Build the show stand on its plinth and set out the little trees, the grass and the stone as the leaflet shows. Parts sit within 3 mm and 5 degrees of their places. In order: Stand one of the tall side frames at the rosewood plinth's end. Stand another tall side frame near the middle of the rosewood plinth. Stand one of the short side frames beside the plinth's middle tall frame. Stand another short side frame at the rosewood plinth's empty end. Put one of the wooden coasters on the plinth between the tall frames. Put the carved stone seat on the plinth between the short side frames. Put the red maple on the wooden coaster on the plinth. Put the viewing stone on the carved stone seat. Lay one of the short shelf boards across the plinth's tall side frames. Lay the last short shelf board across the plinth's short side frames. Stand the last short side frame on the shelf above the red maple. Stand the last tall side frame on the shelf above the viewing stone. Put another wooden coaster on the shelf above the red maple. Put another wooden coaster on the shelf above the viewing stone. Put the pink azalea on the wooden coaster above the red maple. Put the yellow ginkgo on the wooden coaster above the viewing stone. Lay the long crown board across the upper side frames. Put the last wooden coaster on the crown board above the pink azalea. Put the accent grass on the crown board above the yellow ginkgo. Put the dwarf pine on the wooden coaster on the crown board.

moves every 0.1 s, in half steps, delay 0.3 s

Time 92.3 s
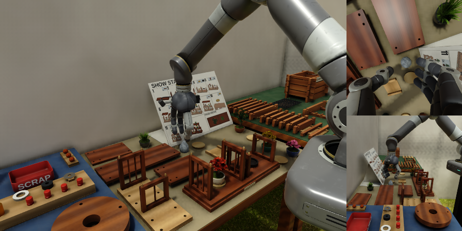C520 R508610489500600499475501597054t500460676i530538678m500538678r470538678e563481434

hold
hold
hold
R502516501500502500500
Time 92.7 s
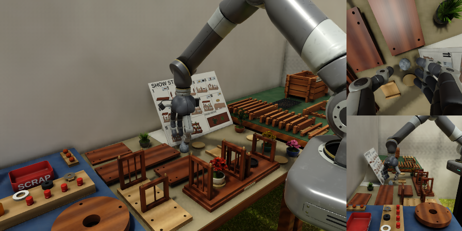C520 R508612490500600500475500597054t500460676i530538678m500538678r470538678e563482435

R502534501
R500548500
R500548500
R500536500
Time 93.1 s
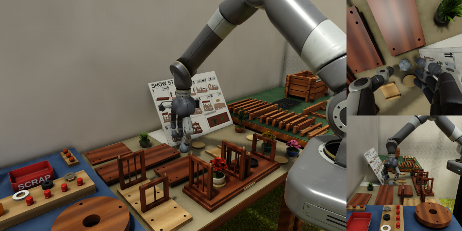C520 R508616490500600500476500597054t500460676i530538678m500538678r470538678e562483436

R502522501
R502510501
hold
hold
